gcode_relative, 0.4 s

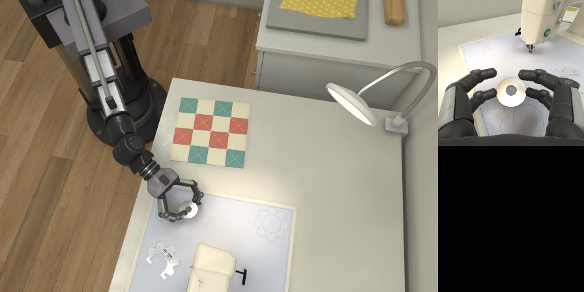R 927 -76 56, 88 23 -41, 26 -97 0, 33, tips 18 -30 137, 18 19 128, -18 32 132, -18 -33 132. Camera 1199 -146 1060, -36 23 -91, 56 83 -1

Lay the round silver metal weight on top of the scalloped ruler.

G91 G1 X35.5 Y-68.7 Z-1.6 A0.1 B0.4 C-1.6 S33.1
